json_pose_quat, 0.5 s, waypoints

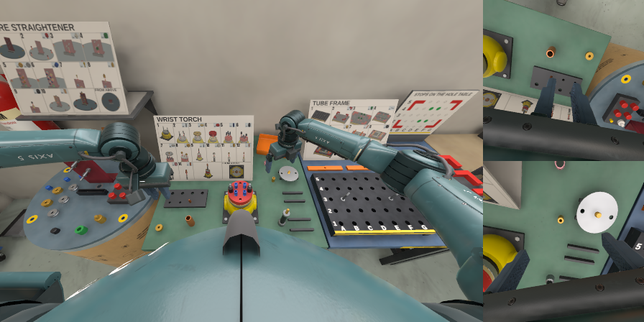R 533 -161 137, 0 0 -100, 43 -90 0, 110. L 346 237 222, 1 0 -100, -7 100 0, 24. Base. Head 0 49. Camera 107 0 645, 66 0 -75, 0 -100 0
{"right": {"position": [0.533, -0.161, 0.137], "rotation": [0.000, 0.975, 0.221, -0.002], "gripper": 0.110}, "left": {"position": [0.346, 0.237, 0.222], "rotation": [0.003, -0.034, 0.999, 0.001], "gripper": 0.024}, "base": [0.000, 0.000, 0.000], "head": [-0.001, 0.850]}

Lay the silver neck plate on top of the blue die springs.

{"right": {"position": [0.574, -0.229, 0.069], "rotation": [0.002, 1.000, 0.005, 0.000]}, "head": [-0.002, 0.849]}
